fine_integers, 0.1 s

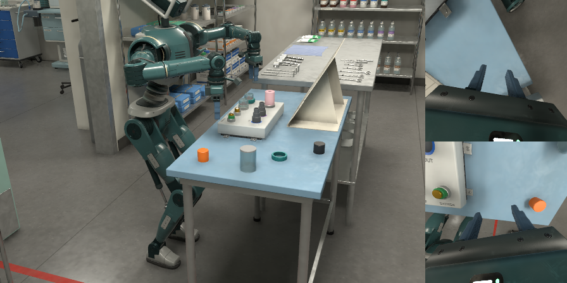R 414 -335 139, 0 0 -100, 37 -93 0, 65. L 360 318 115, 0 -1 -100, -71 71 -1, 43. Base. Camera 1050 -1914 728, -36 85 -38, 93 38 -3
41403,-33538,13946,-30796,-5989,6,6533,36038,31763,11542,11980,-29034,140,4313,0,0,0

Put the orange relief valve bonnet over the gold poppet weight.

41394,-39588,12456,-30156,-8784,16,6533,36046,31774,11537,11981,-29036,127,4313,-1,-1,0
